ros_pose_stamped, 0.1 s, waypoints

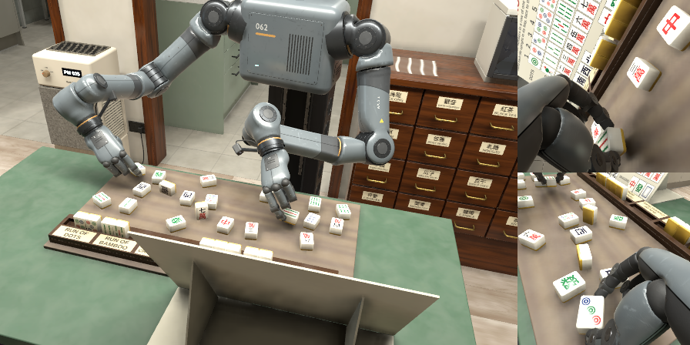R 494 -276 44, -42 25 -87, 64 76 -9, 19, tips 16 21 123, 26 71 125, 6 44 70, -13 40 62. L 499 155 51, 0 49 -87, -96 -25 -14, 12, tips 16 -27 123, 25 -66 124, 6 -44 67, -13 -40 59. Base. Camera 1302 377 675, -79 -29 -53, -37 93 5
right_pose: {position: {x: 0.4941, y: -0.2756, z: 0.0444}, orientation: {x: -0.343, y: -0.905, z: -0.043, w: 0.248}}
right_gripper: {position: 0.0194}
right_thumb: {thumb_x: 0.0156, thumb_y: 0.0214, thumb_z: 0.1233}
right_index: {index_x: 0.0257, index_y: 0.0709, index_z: 0.1250}
right_middle: {middle_x: 0.0056, middle_y: 0.0438, middle_z: 0.0702}
right_ring: {ring_x: -0.0132, ring_y: 0.0404, ring_z: 0.0619}
left_pose: {position: {x: 0.4992, y: 0.1548, z: 0.0515}, orientation: {x: -0.776, y: 0.578, z: 0.154, w: 0.203}}
left_gripper: {position: 0.0115}
left_thumb: {thumb_x: 0.0161, thumb_y: -0.0270, thumb_z: 0.1229}
left_index: {index_x: 0.0252, index_y: -0.0657, index_z: 0.1243}
left_middle: {middle_x: 0.0056, middle_y: -0.0444, middle_z: 0.0671}
left_ring: {ring_x: -0.0133, ring_y: -0.0405, ring_z: 0.0592}
base: {forward: 0.0000, left: 0.0000, turn_left: 0.000}

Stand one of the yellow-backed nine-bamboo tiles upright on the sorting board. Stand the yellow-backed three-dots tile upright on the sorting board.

right_pose: {position: {x: 0.4930, y: -0.2763, z: 0.0535}, orientation: {x: -0.366, y: -0.905, z: -0.046, w: 0.212}}
right_gripper: {position: 0.0054}
right_thumb: {thumb_x: 0.0176, thumb_y: 0.0342, thumb_z: 0.1213}
right_index: {index_x: 0.0247, index_y: 0.0585, index_z: 0.1224}
right_middle: {middle_x: 0.0056, middle_y: 0.0438, middle_z: 0.0682}
right_ring: {ring_x: -0.0132, ring_y: 0.0404, ring_z: 0.0600}
left_pose: {position: {x: 0.4997, y: 0.1560, z: 0.0595}, orientation: {x: -0.768, y: 0.603, z: 0.126, w: 0.179}}
left_gripper: {position: 0.0000}
left_thumb: {thumb_x: 0.0184, thumb_y: -0.0383, thumb_z: 0.1200}
left_index: {index_x: 0.0244, index_y: -0.0554, index_z: 0.1215}
left_middle: {middle_x: 0.0056, middle_y: -0.0443, middle_z: 0.0655}
left_ring: {ring_x: -0.0132, ring_y: -0.0412, ring_z: 0.0576}
base: {forward: -0.0001, left: 0.0000, turn_left: -0.001}
